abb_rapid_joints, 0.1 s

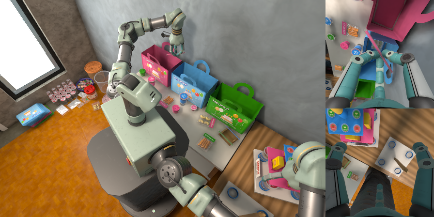R joints 129 80 -93 117 -146 149 -41, 368 -471 376, 24 -18 -95, -95 -26 -19, 142, tips 0 -82 147, 71 41 147, -71 41 147. L joints 111 58 -98 87 -122 123 50, 510 399 303, 4 -1 -100, 46 89 1, 5, tips 0 14 146, 6 -4 146, -9 -5 145. Torso joints 321. Base. Camera -82 -332 1033, 31 47 -82, 83 -56 0
T_ROB_R: MoveAbsJ [129.4,80.2,-93.2,117.2,-146.0,149.1,-40.7], vmax, fine, tool0;
T_ROB_R: g_MoveTo 142.1;
T_ROB_R: Set_thumb [0.0,-81.8,146.7];
T_ROB_R: Set_index [70.7,40.8,146.7];
T_ROB_R: Set_middle [-70.7,40.8,146.7];
T_ROB_L: MoveAbsJ [111.5,57.7,-97.7,86.9,-122.4,122.8,49.8], vmax, fine, tool0;
T_ROB_L: g_MoveTo 5.3;
T_ROB_L: Set_thumb [0.0,13.8,146.4];
T_ROB_L: Set_index [6.4,-4.3,146.3];
T_ROB_L: Set_middle [-9.2,-5.0,145.0];
Set_torso [320.6];
Set_base [0.0,0.0,0.0];

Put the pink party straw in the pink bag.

T_ROB_R: MoveAbsJ [129.4,80.2,-93.3,117.1,-146.0,149.0,-40.7], vmax, fine, tool0;
T_ROB_L: MoveAbsJ [111.7,60.3,-101.3,76.3,-124.3,123.2,43.3], vmax, fine, tool0;
T_ROB_L: g_MoveTo 0.0;
T_ROB_L: Set_thumb [0.0,9.0,144.7];
T_ROB_L: Set_index [4.1,0.1,144.4];
T_ROB_L: Set_middle [-8.8,-2.6,144.2];
Set_base [-0.1,0.0,0.0];
